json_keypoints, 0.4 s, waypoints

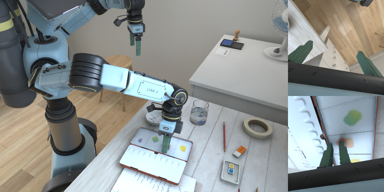R 420 -522 33, -17 -23 -96, 57 77 -29, 15. L 417 -62 234, 0 0 -100, 0 100 0, 110. Camera 191 -1034 664, 22 78 -58, 96 -26 1
{"right": {"points": [440.5, -494.3, 147.7, 409.8, -535.9, 38.0, 429.9, -508.9, 27.7]}, "left": {"points": [417.3, -61.8, 354.4, 417.2, 3.2, 234.4, 417.4, -126.8, 234.3]}}

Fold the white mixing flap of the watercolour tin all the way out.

{"right": {"points": [440.6, -494.4, 130.3, 405.5, -542.3, 22.9, 435.0, -502.7, 8.0]}, "left": {"points": [417.4, -61.7, 354.3, 417.3, 3.4, 234.3, 417.5, -126.6, 234.3]}}
